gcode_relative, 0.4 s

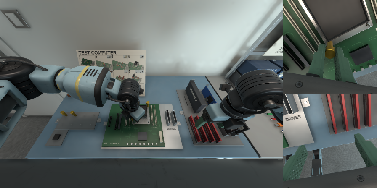R 326 -271 158, 0 0 -100, 1 -100 0, 84. L 392 42 74, 0 0 -100, -67 -74 0, 17. Base. Head 0 50. Camera 180 0 525, 64 0 -77, 0 -100 0

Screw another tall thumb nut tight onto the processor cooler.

T2 G91 G1 X0.0 Y0.0 Z0.0 A0.0 B0.0 C5.6 S32.2
